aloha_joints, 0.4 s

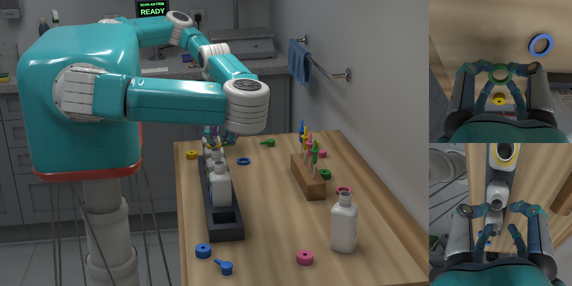R joints 80 25 -67 114 -96 97 -42, 321 -22 196, 1 0 -100, 81 -59 1, 45, tips 0 -29 123, 29 0 123, 0 29 123, -29 0 123. L joints 64 68 -85 119 -105 68 25, 370 286 62, 0 -1 -100, 74 -67 1, 35, tips 0 24 122, 24 0 122, 0 -24 122, -24 0 122. Torso joints 533. Base. Camera 209 -1342 730, 7 92 -38, 99 -9 -5
[1.125, 1.186, -1.488, 2.072, -1.833, 1.188, 0.436, 0.28, 0.000, 0.024, 0.122, 0.024, 0.000, 0.122, 0.000, -0.024, 0.122, -0.024, 0.000, 0.122, 1.390, 0.444, -1.169, 1.987, -1.671, 1.695, -0.725, 0.35, 0.000, -0.029, 0.123, 0.029, 0.000, 0.123, 0.000, 0.029, 0.123, -0.029, 0.000, 0.123, 0.533, 0.000, 0.000, 0.000]

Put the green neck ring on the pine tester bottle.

[1.304, 0.999, -1.439, 1.998, -1.693, 1.320, 0.542, 0.16, 0.000, 0.010, 0.116, 0.002, 0.000, 0.112, 0.000, -0.004, 0.111, -0.002, 0.000, 0.111, 1.416, 0.679, -1.120, 1.937, -1.568, 1.690, -0.980, 0.36, 0.000, -0.029, 0.123, 0.030, 0.000, 0.123, 0.000, 0.029, 0.123, -0.029, 0.000, 0.123, 0.533, 0.000, 0.000, 0.000]
